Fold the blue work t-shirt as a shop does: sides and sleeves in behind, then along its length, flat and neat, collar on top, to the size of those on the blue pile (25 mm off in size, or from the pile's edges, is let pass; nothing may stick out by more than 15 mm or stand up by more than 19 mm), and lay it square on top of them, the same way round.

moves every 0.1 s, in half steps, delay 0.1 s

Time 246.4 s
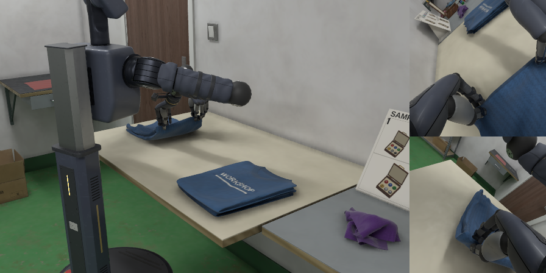C519 R451652730497600504439495579002t514535625i520552626m504551625r487548622l472549609e530600659 L488652759496600504439495579004t516468625i522449626m505449626r487452622l473451609e399608783

R500484500e502480499 L500484500e499482502
R500474500e500468500 L500474500e498470501
R499466498e499464498 L500466500e498464501
R498460499e500462500 L499458498e498462501
R500450500e502454501 L499448498e499456502
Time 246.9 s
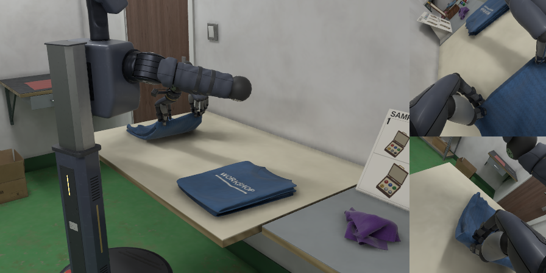C519 R451645730497600504439495579002t514535625i520552626m504551625r487548622l472549609e531592659 L488645759496600504439495579004t516468625i522449626m505449626r487452622l473451609e399600784

R500450500e502454499 L500450500e499456502
R500458500e499460498 L498458501e498460501
R500458500e500458500 L500458500e498460501
R500460500e500460500 L500462500e500462500
R498464501e500462500 L500464500e500462500
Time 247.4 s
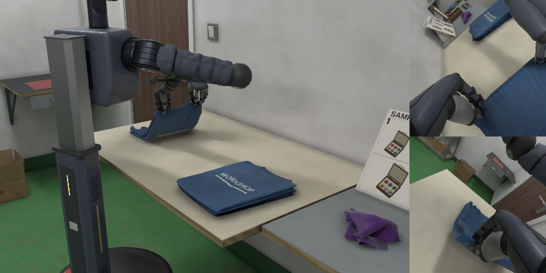C519 R451633730498600504439495579002t514535625i520552626m504551625r487548622l472549609e531580660 L488632759496600504439495579004t516468625i522449626m505449626r487452622l473451609e399588784

R498462501e500460500 L500462500e498460501
R499458498e499458498 L500458500e498458501
R499456498e499458498 L500456500e498458501
R500456500e500458500 L499456498e500458500
R500458500e500458500 L499458498e500458500
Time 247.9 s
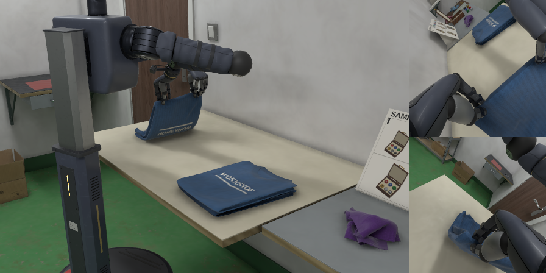C519 R451621730497600504439495579002t514535625i520552626m504551625r487548622l472549609e531569660 L488621759496600504439495579004t516468625i522449626m505449626r487452622l473451609e399577784

R500458500e500458500 L500458500e498460501
R500462500e500460500 L500462500e498462501
R498464501e500462500 L500464500e498462501
R498462501e500462500 L500460500e498460501
R499460498e499460498 L500460500e498460501
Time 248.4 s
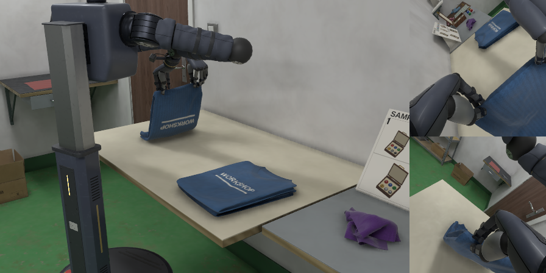C519 R451610730497600504439495579002t514535625i520552626m504551625r487548622l472549609e531558660 L488610759496600504439495579004t516468625i522449626m505449626r487452622l473451609e399566784

R499460498e499460498 L500460500e498462501
R500460500e500460500 L500460500e498462501
R500462500e500462500 L500462500e498462501
R500468500e499466498 L500468500e498466499
R498478501e498472499 L498478501e498472499
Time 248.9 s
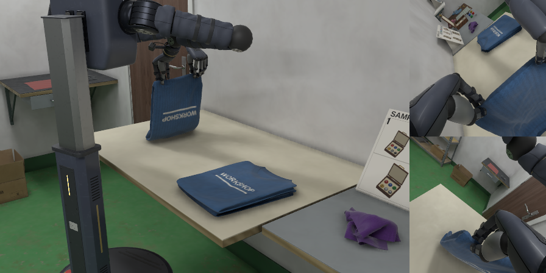C519 R451600730498600504439495579002t514535625i520552626m504551625r487548622l472549609e531547659 L488600759496600504439495579004t516468625i522449626m505449626r487452622l473451609e399555784

R498488501 L499488498
L500496500
hold
hold
hold
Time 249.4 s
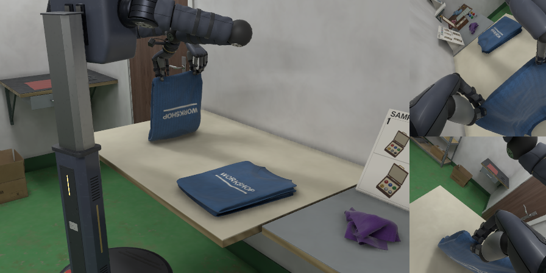C519 R451598730497600504439495579002t514535625i520552626m504551625r487548622l472549609e531545660 L488598759496600504439495579004t516468625i522449626m505449626r487452622l473451609e399553783

hold
R499500498
hold
hold
hold
hold
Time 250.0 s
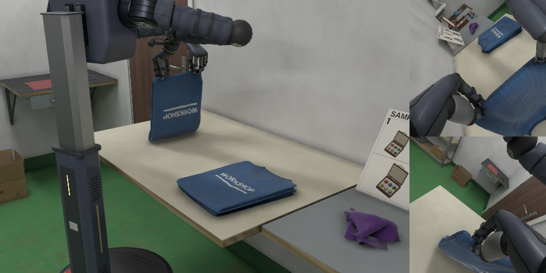C519 R451598730497600504439495579002t514535625i520552626m504551625r487548622l472549609e531545659 L488598759496600504439495579004t516468625i522449626m505449626r487452622l473451609e399553783

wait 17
R498496501 L498498501
R497488503500498500500 L497488503499498498500
R496478507498496501500 L496476507499496498500
R492472510498496501500 L493470512499498498500
R491468513 L491468513499500498500
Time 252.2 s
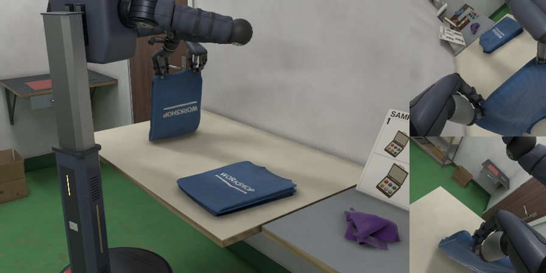C519 R451594731497600503438496578002t514535625i520552626m504551625r487548622l472549609e531543662 L487594760497600504438496578004t515468625i522449626m505449626r487452622l473451609e398552785

R492464517498498499500 L490466517497498497500
R492460517495498497500 L491460519
R491456521 L488456524498498499500
R491454521497498497500 L486454525495498497500
R491456521497496497500 L488456524495496497500
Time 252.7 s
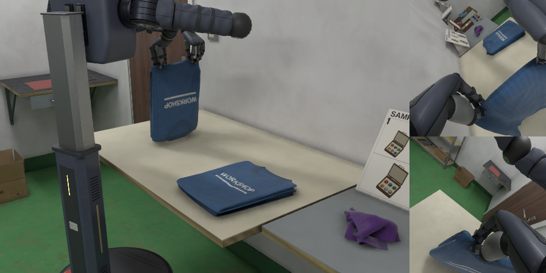C519 R448584735499600501437498577002t514535625i520552626m504551625r487548622l472549609e531537672 L485584766500600501436499577004t515468625i522449626m505449626r487452622l473451609e394548788

R493462519495496497500 L488462524497496497500
R496470516495496497500 L491470521497496497500
R497474513497494497500 L493476521495494497500
R499478511497494497500 L493480519495492497500
R500484508497494497500e498478515 L492484517498494499500
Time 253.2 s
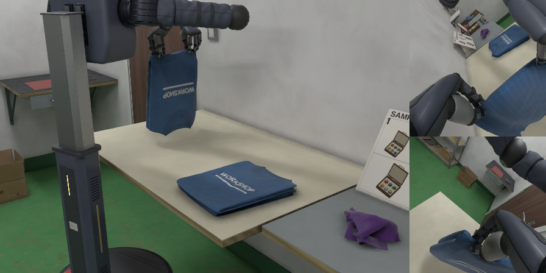C519 R447575740502600497433503574002t514535625i520552626m504551625r487547622l472549609e529532680 L482575772503600497433504574004t515468625i522449626m505448626r487452622l473451609e390546791

R501492504 L494490510499496498500e491492506
R501496502500498500500 Le495494504
R500500500 L499498498500500500500
L501500498
L502500499
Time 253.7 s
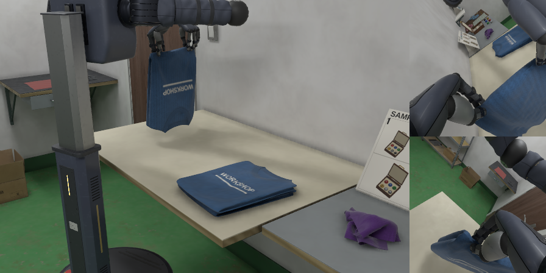C519 R447573741503600496431505572002t514535625i520552626m504551625r487547622l472549609e529529680 L481573773504600496431505572004t515468625i522449626m505448626r487452622l473451609e389545792

hold
hold
hold
hold
hold
